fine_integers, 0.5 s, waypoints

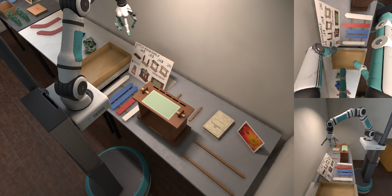R 631 244 588, 0 0 -100, -59 81 -1, 61, tips 0 -39 146, 113 -37 129, 23 31 147, -23 31 147, -113 -37 129. Base. Camera -110 -718 1365, 40 46 -79, 67 -73 -9
63113,24369,58769,-9793,29820,-69,6141,0,-3874,14644,11262,-3711,12926,2276,3118,14660,-2277,3137,14660,-11289,-3680,12881,0,0,0

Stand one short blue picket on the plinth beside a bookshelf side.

62951,24214,58886,-9787,29806,-53,6120,0,-3853,14710,11254,-3729,12936,2335,3121,14693,-2327,3101,14672,-11247,-3724,12919,1741,2946,0
